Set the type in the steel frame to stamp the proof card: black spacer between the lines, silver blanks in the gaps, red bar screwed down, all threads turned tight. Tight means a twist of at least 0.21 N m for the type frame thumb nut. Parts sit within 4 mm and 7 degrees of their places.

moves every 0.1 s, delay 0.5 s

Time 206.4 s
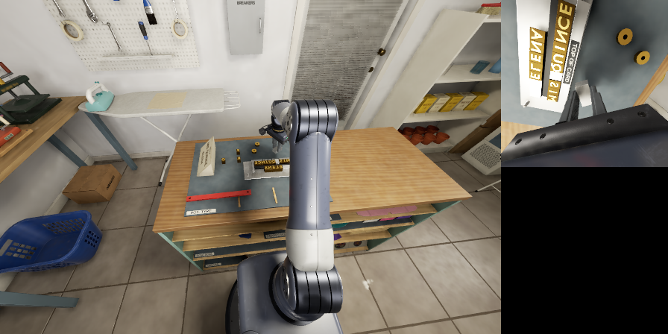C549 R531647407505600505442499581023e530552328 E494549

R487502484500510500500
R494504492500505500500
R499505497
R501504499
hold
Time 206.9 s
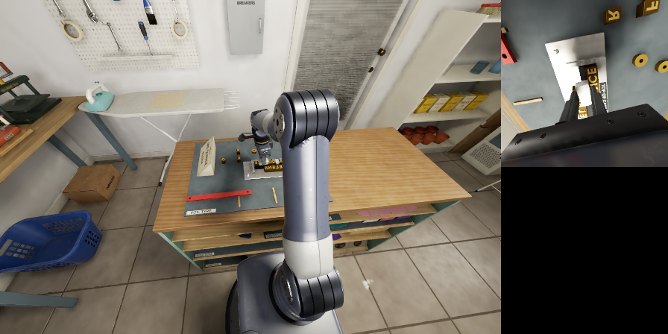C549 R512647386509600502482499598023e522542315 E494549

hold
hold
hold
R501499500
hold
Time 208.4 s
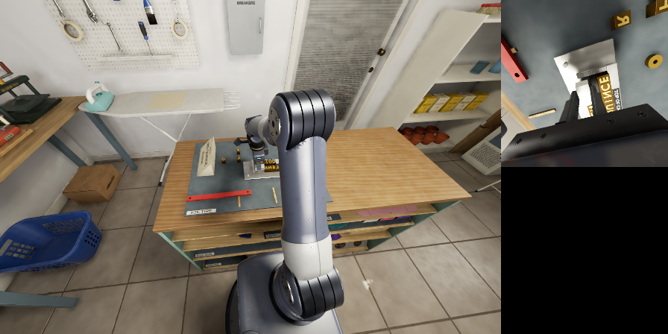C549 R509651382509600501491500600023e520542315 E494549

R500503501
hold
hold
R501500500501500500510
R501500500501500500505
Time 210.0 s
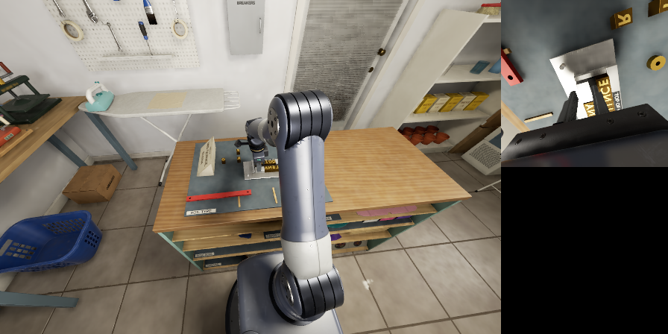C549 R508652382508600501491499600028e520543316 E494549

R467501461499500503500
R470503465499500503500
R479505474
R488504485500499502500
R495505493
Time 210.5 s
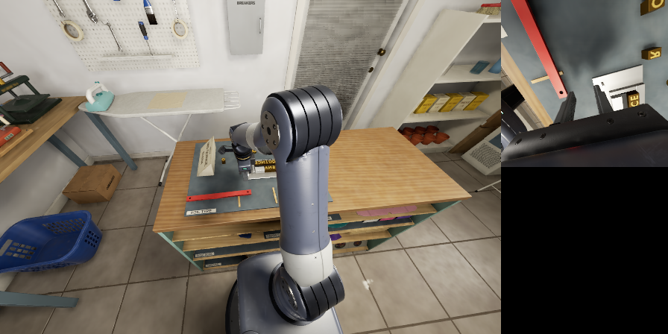C549 R491647363504600500490500600036e516536304 E494549

R499505498
R501504500
hold
hold
hold
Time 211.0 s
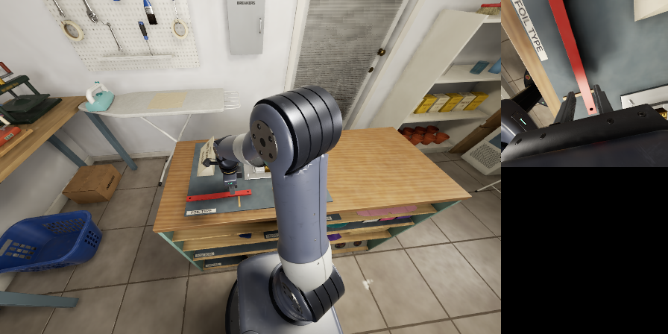C549 R479649349500600500490500599036e512534297 E494549

R500504500
R500509500
R501513499499501500500
R501516499
R501515500
R501511500
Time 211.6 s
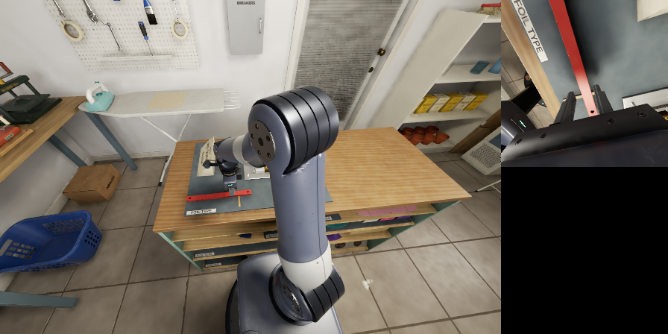C549 R479651349500600500490500599036e512534297 E494549

R501505499
hold
hold
R501499500500500500473
hold
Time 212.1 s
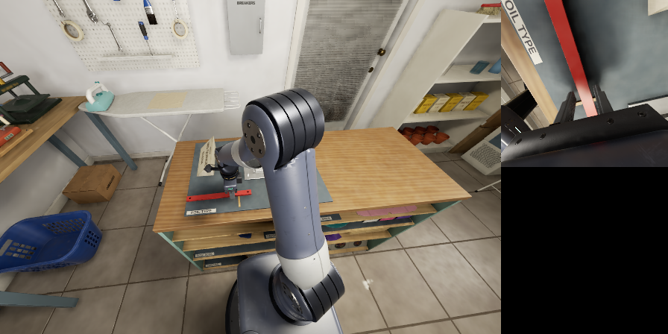C549 R479658349500600499491501600036e509537302 E494549

hold
hold
hold
hold
hold
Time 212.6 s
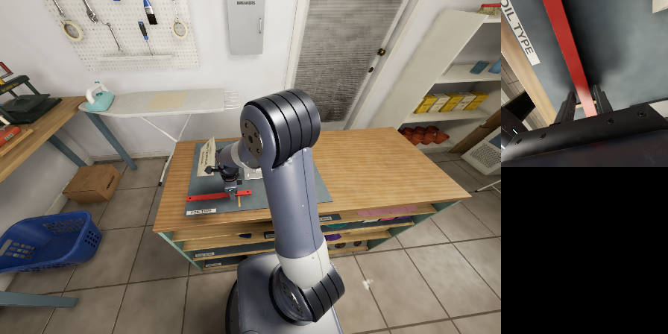C549 R479659349500600499491501600031e509537302 E494549

hold
R501492500
R504485501
R516482505501501500500
R529483510500502501500
R536486513500502501500
R540490515500502501500
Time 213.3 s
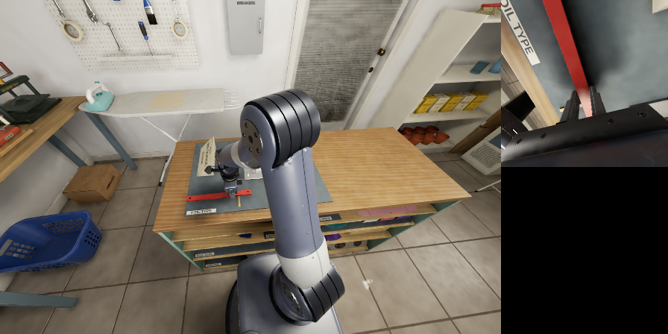C549 R479659349500600499491501600022e509537302 E494549

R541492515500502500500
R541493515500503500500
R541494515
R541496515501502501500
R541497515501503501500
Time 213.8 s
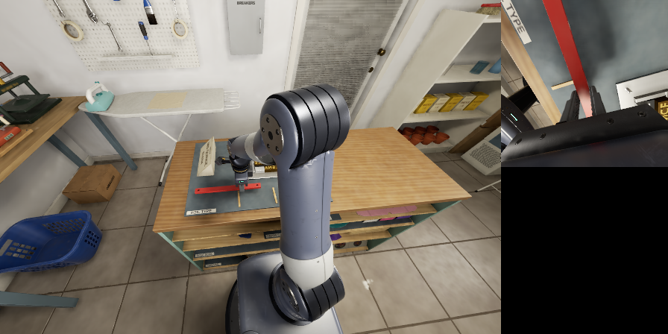C549 R491651354499600499493501600022e516534299 E494549

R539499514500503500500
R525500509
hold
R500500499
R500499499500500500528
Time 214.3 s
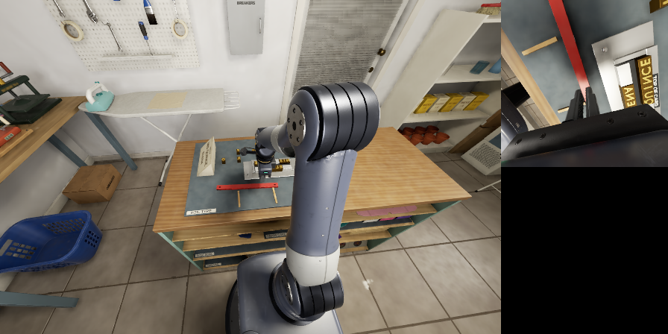C549 R513649362498600499498501600008e525533300 E494549

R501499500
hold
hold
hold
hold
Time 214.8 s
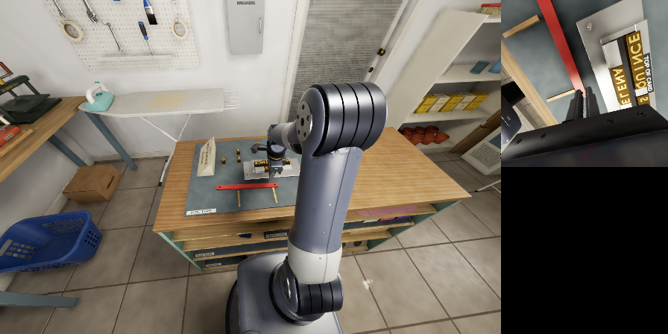C549 R522649365498600499500501600008e529534303 E494549

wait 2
R494500497
R487500494500499499500
R479502491500498499500
R475505490501497499500
R478506491
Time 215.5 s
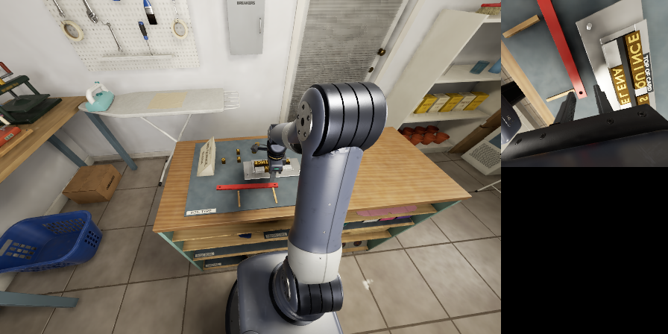C549 R522648366498600499500501600036e529534303 E494549

R485506494500499499500
R493506497
R498506499
hold
hold
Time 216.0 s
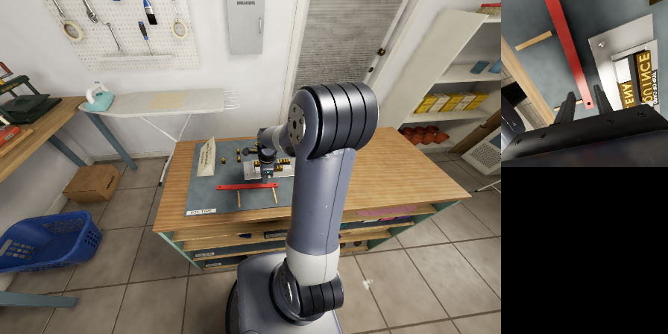C549 R513650362500600500496500600036e525533301 E494549

hold
R501504499
R501509499
R501513500
R501516500
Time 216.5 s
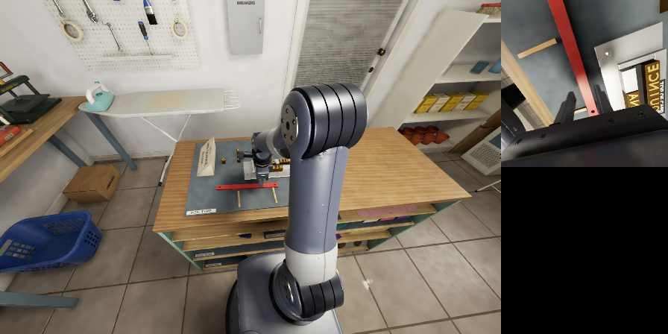C549 R510653361500600499496501600036e523534303 E494549

R500515499500500501500
R500510499
R501505499
hold
hold
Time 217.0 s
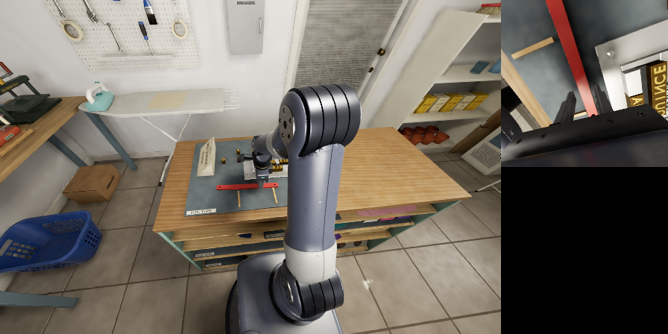C549 R510657361500600499496501600036e523535305 E494549

R500499500500500500473
hold
hold
hold
hold
hold
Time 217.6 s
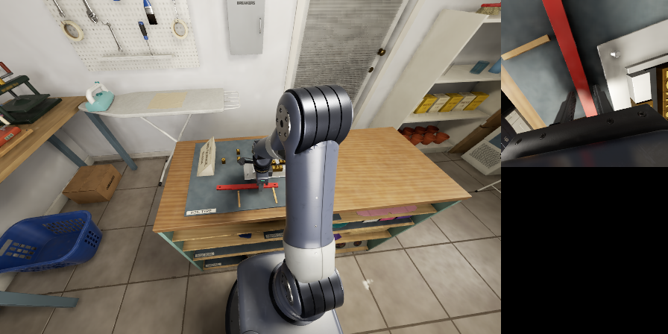C549 R510661361499600499496501600036e522537308 E494549

hold
hold
hold
hold
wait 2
R501493499
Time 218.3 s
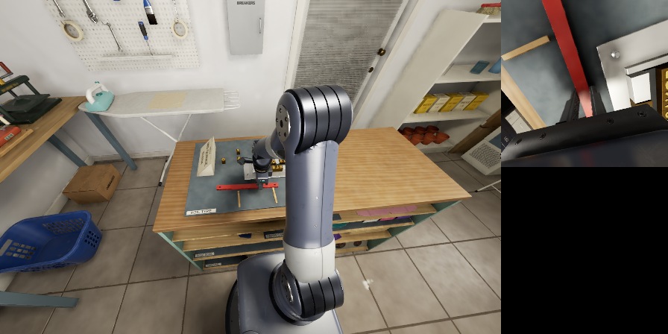C549 R510661361499600499496501600022e522537308 E494549

R503487500
R512482504
R523480508500501500500
R531482511500502500500
R535487512500503500500
R537491513500503500500
R537493514500503500500
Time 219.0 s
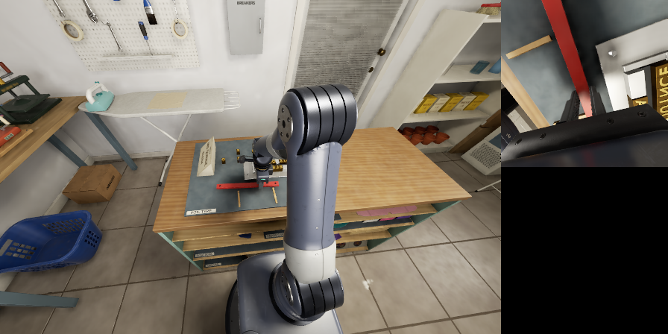C549 R511658361500600499496501600022e523536307 E494549

R537496513500503500500
R533499512500503500500
R526500509
R517501505
R508503502501501500500
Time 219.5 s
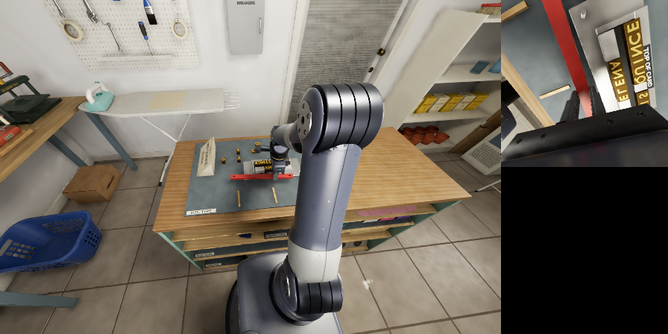C549 R528651368500600499500501600022e530535305 E494549

R502505500
R500503499500500500500
hold
hold
hold
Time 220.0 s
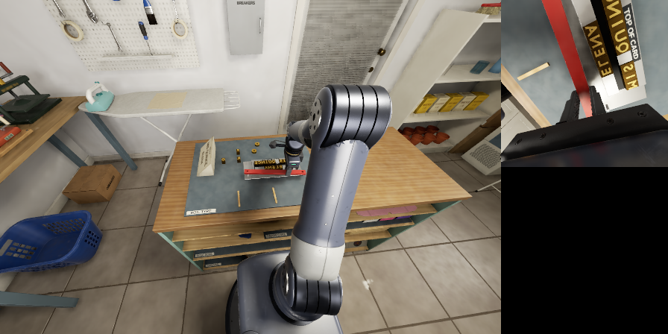C549 R542651373500600499504501600022e536537309 E494549

hold
hold
hold
R499499499
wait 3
R501503499
R501506499
R500506500500500501500
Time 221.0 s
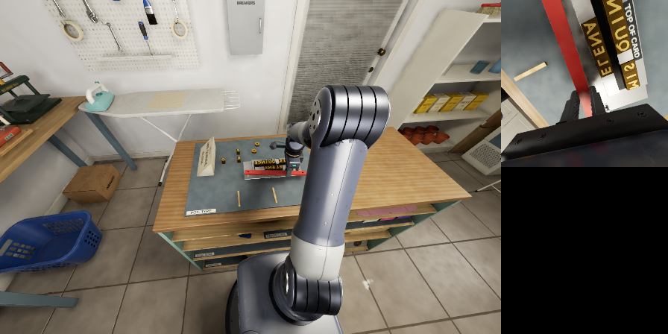C549 R542652373500600499504501600022e536538310 E494549

R500503501
R500501503
R500501503
R500501503
R500500503
R499500502
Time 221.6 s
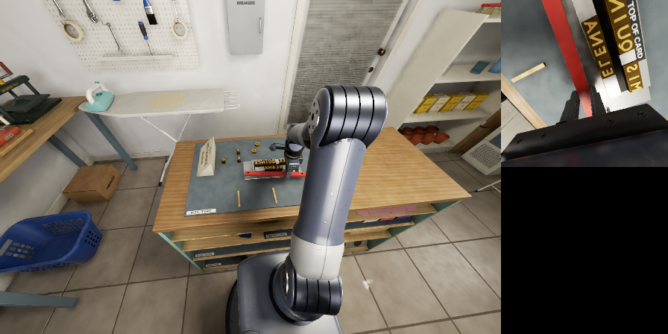C549 R542654373500600499504501600022e537538311 E494549

R499500500
R500500498
R500500496
R500500496
R500500496
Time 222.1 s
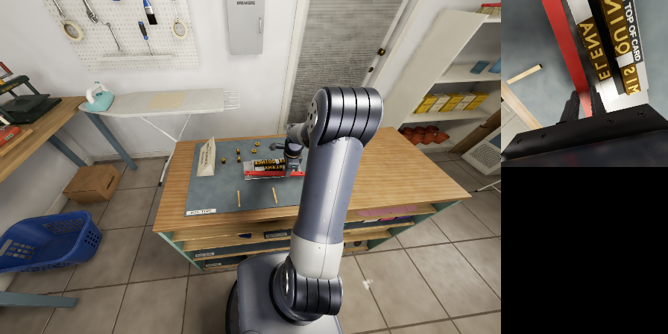C549 R542655374499600499503501600022e537539313 E494549

R500500498
R500501500
hold
hold
hold
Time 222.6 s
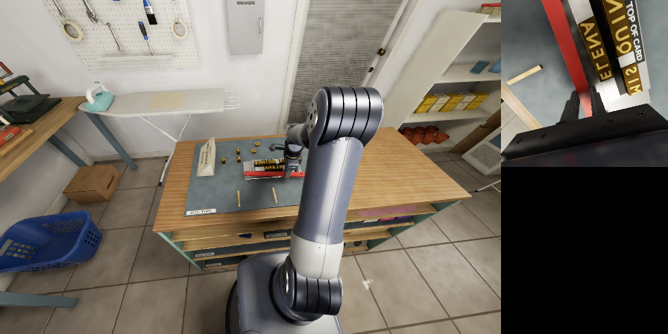C549 R542656374500600499504501600022e536539312 E494549

R500502499
R500504499
R500505499
R500505500
hold
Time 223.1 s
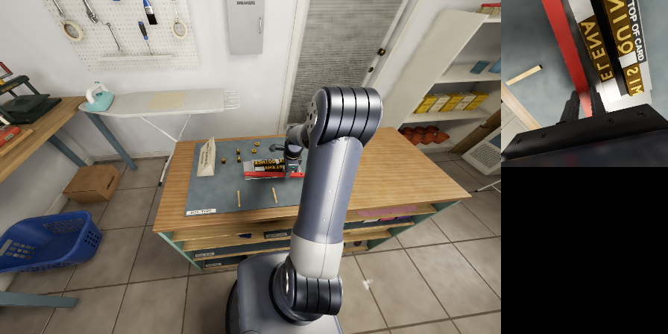C549 R542656374500600499504501600022e537539313 E494549

hold
R500499499
hold
hold
R500500499500500500510
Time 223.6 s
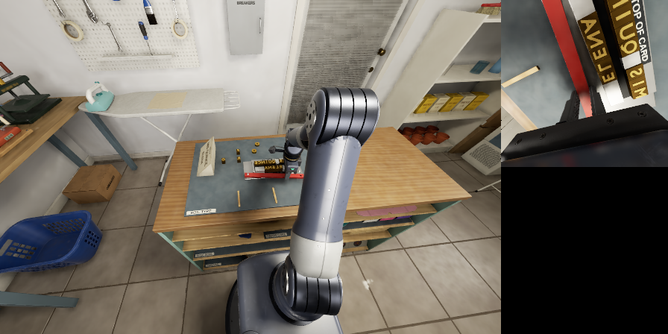C549 R542659374499600499504501600022e537540314 E494549

R500500499500500500508
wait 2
R504499499
R509498499
R514498499
R519498499
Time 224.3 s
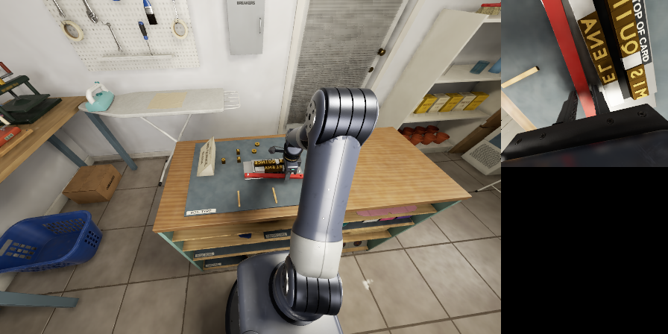C549 R541659374500600499504501600030e537541314 E494549

R521499499
R520500499
R518501499
R515501499
R510500499
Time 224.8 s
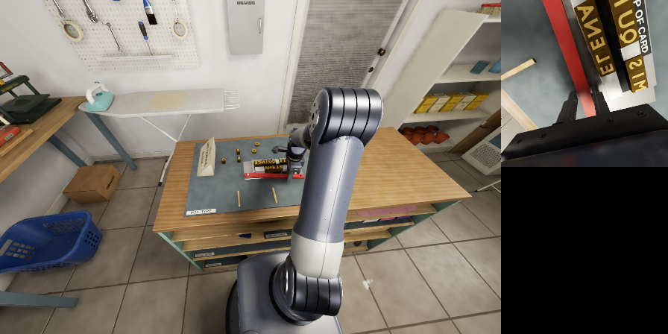C549 R546659373499600499504501600030e538540314 E494549

R505499499
hold
hold
R500499499500500500480
hold
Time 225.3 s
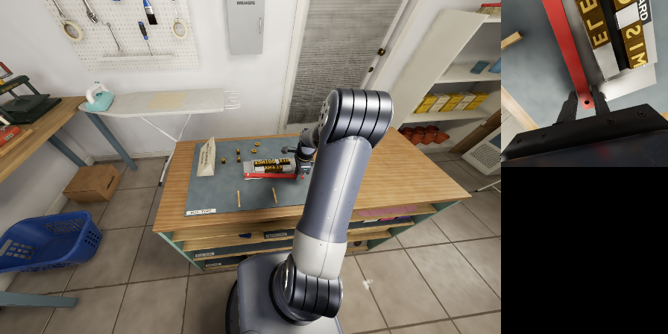C549 R555659373499600499504501600030e543541314 E494549

hold
R500500500
hold
hold
R500495500501499497500
R499489502501499495500
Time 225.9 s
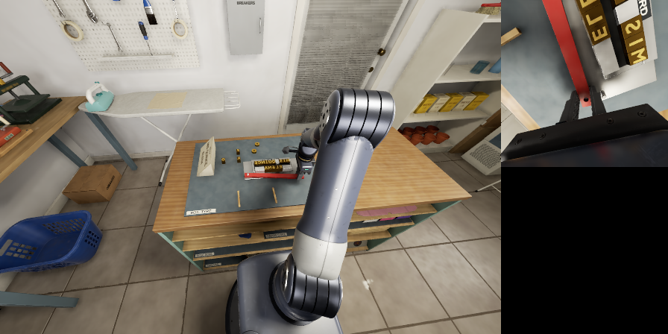C549 R556659373499600499504501600022e543541314 E494549

R499485503500498493500
R498485506500497494500
R498490509500495496500
R498497512500494499500
R498500512500494500500
R498500510500495500500
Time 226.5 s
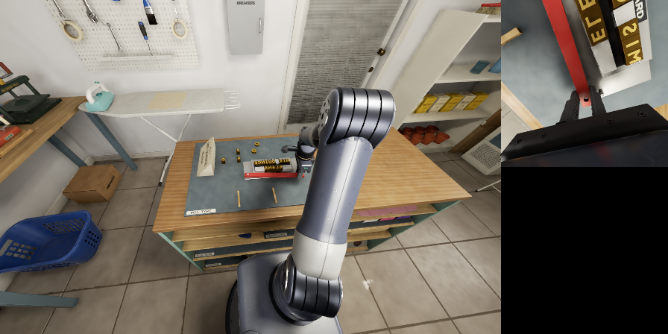C549 R556656374505600500503500600022e542540313 E494549

R499500505500497501500
R499501501
hold
hold
hold
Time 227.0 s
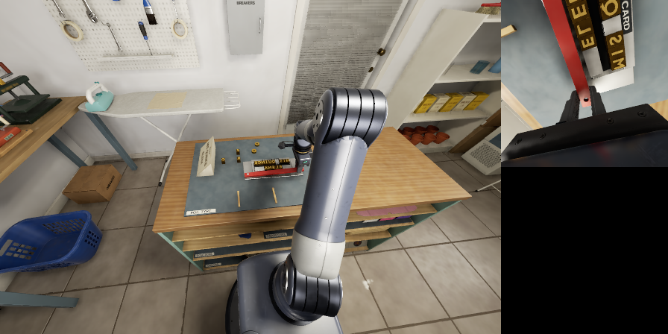C549 R556653379510600500493500600022e540541314 E494549

R499502500500500502500
R499504500
R499504500499500503500
R499504499
R499502499500500502500
R499501499
hold
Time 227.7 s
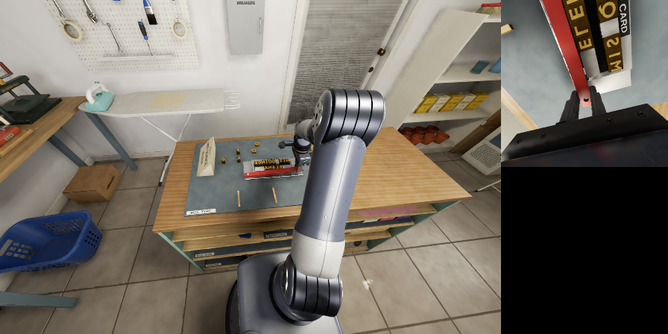C549 R556654381508600500491500600022e540542316 E494549

hold
R499503499500501502500
R499506499500501504500
R499507499500500504500
R499507499500500504500
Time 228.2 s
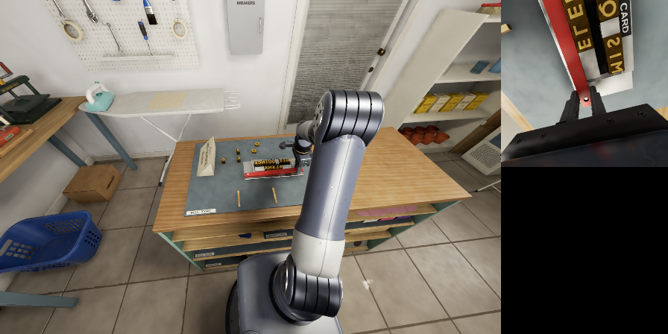C549 R556656381506600500491501600022e541543317 E494549

hold
R500502499499500502500
hold
hold
R500500499500500501510
R500500499500500501507
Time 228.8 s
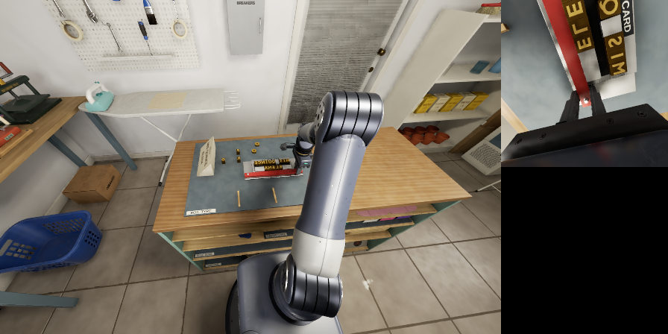C549 R556659381501600500491500600022e543544318 E494549

hold
R500500499
R500499499
R500493499
R500485500
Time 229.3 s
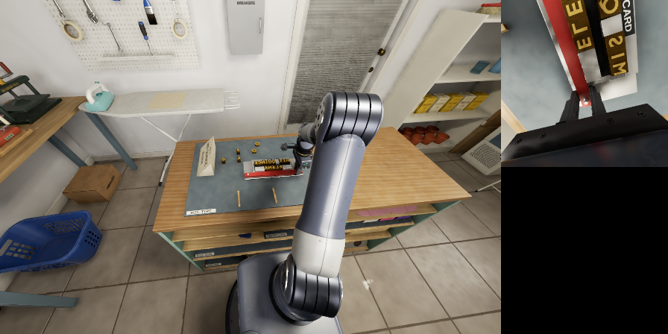C549 R556659381500600499491501600022e543544319 E494549

R497477503
R492473508500499500500
R482480520501496500500
R471492531501494500513
R466499537500494500500
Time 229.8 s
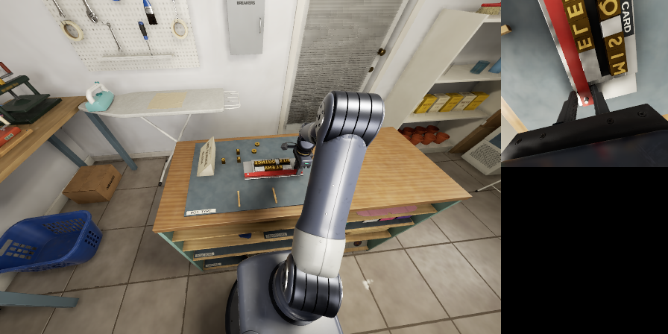C549 R556657381499600499491501600029e543544318 E494549

R465499539501494500500
R466499537502494500500
R466498537502494500500
R465499538501494500500
R465501538501493501500
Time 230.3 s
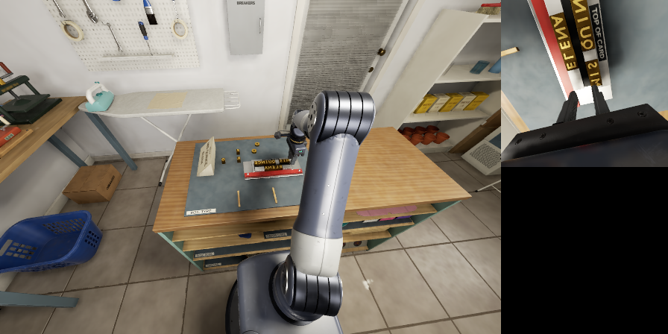C549 R546649392500600500485500599034e539544319 E494549

R465503538501493501500
R466503537502494500500
R470503534502495500500
R473503530501495500500
R480504521501496500500
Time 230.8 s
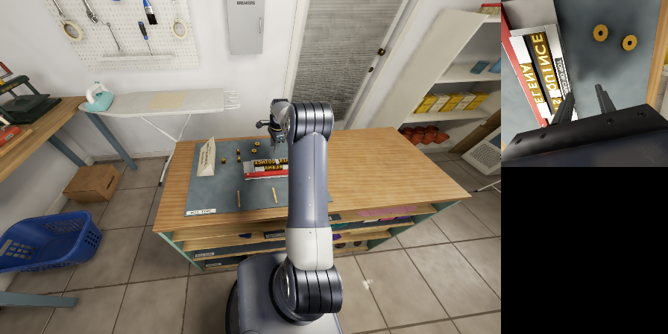C549 R528648413500600501474499597042e531556332 E494549

R488504513
R496503505501499501500
R499505501
hold
hold
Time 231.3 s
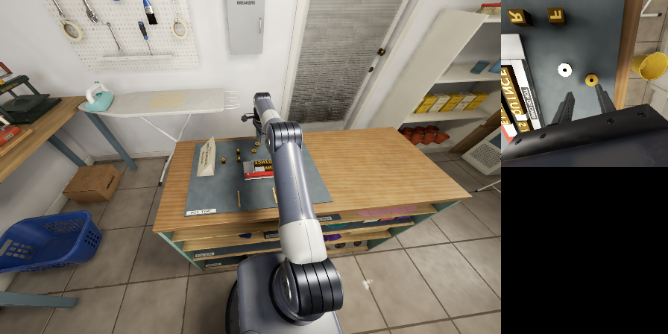C549 R511651431500600502464498593042e523578345 E494549

R501499500
hold
hold
hold
R501503499
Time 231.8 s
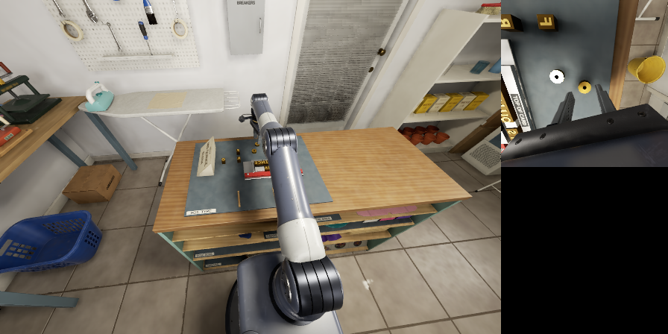C549 R509653434499600503462497593042e521585348 E494549

R501508499
R501513499
R501515499
R501513500501500499500
R501509500
R500504499500500500500
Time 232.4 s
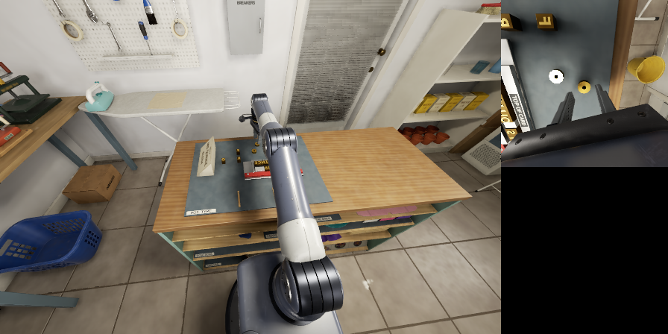C549 R509654434499600503463497593042e521585348 E494549

hold
hold
R500499499500500500473
hold
hold
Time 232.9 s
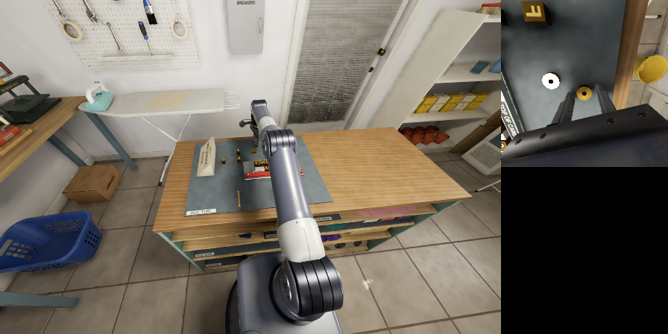C549 R509661434500600504462496593042e521587349 E494549

hold
hold
hold
hold
hold
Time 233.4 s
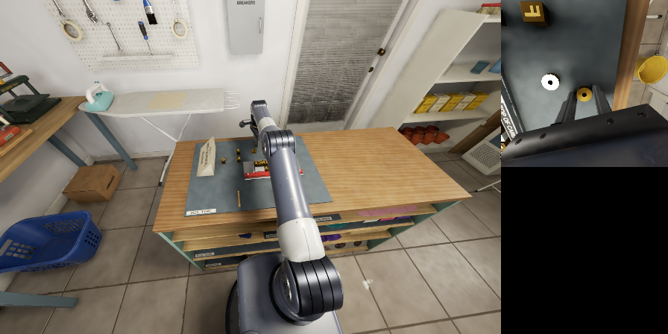C549 R509661434500600503463497593029e521587349 E494549

R502492498
R506486494500499500500
R516484483500496500500
R526485472500493500500
R534486464499492500500
R538488461499491500500
R539491459499491500500
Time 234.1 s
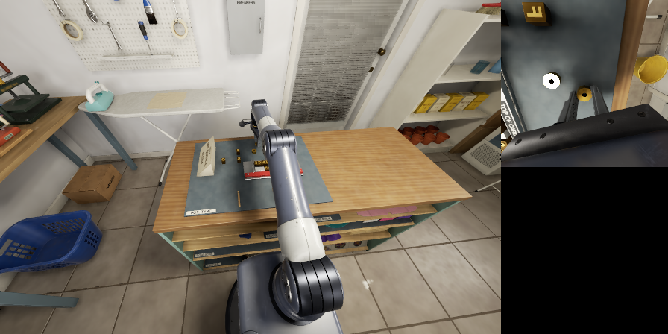C549 R510659433500600503462497593027e521587349 E494549

R538492458499491499500
R539494458498491499500
R539496459498490499500
R540498458499490500500
R538499459499491500500
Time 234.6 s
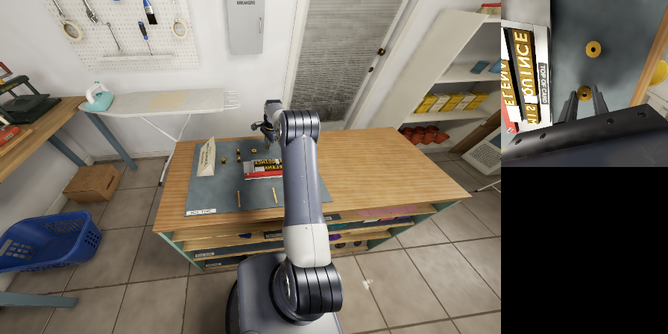C549 R525653417499600503450497586027e528564338 E494549

R536501462499492499500
R531502467499493499500
R522502475499494500500
R514502484499496500500
R507504493
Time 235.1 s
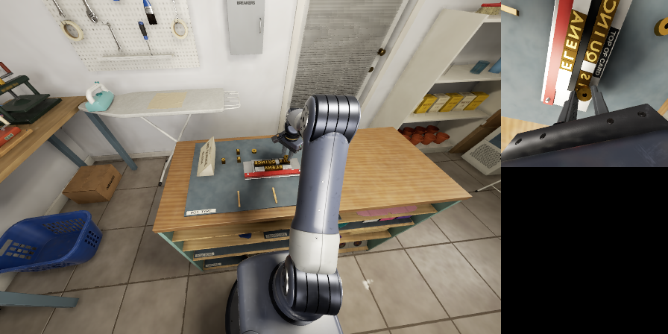C549 R546651394499600501435499576027e538548324 E494549

R502506498
R500504499
hold
hold
hold
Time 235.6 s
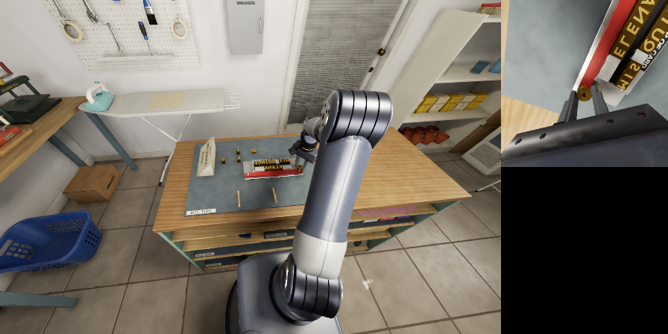C549 R558652381500600500427500569027e544542315 E494549

hold
R500500500
R500502500
R500503500
R500502500
R501501500
hold
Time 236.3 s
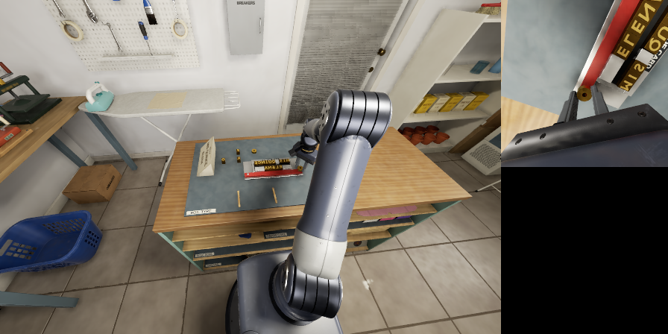C549 R559654381500600499427500569027e544542316 E494549

hold
R500499499
hold
hold
R500499500500522500500
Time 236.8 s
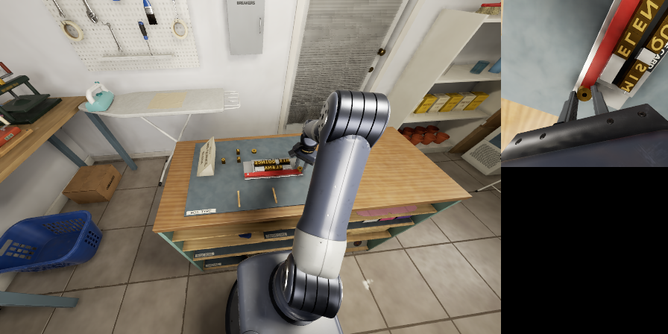C549 R559655381500600499427500569027e544543317 E494549

R500500499500545500500
R500500499500553500500
R500499499500552500500
R500499499500553500500
R500499499500551500500
R500499499500539500500
R500499499500525500500
